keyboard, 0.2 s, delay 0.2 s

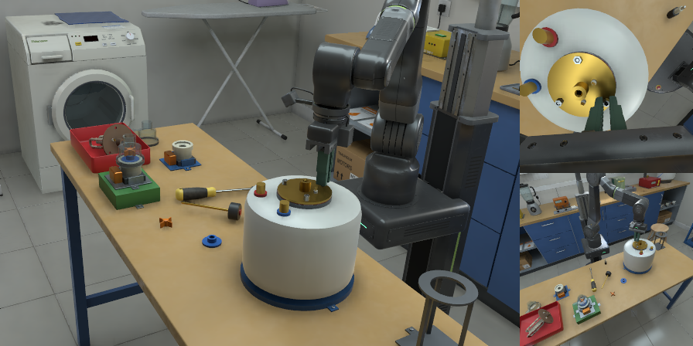R 150 481 1044, 0 100 0, 43 0 90, 9. Camera 698, 2 42 91, 100 -5 0

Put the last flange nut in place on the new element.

> r1 e23 x9
